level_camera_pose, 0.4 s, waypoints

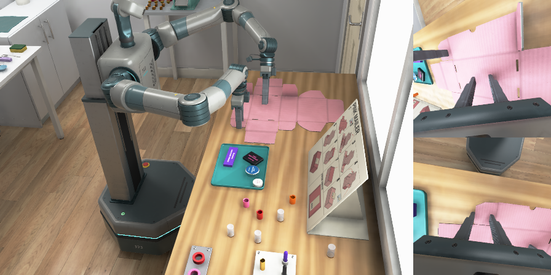R 66 1088 1538, 1 100 7, 21 -7 98, 43. L 193 1079 1681, -9 89 -45, 19 46 87, 38. Base. Camera 1104, -5 60 80, 100 8 0
R517772634501600507521493598043 L548770670491589455519546587038 B500500500

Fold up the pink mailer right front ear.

R518763639505598521520479596040 L548773670490588454518547586040
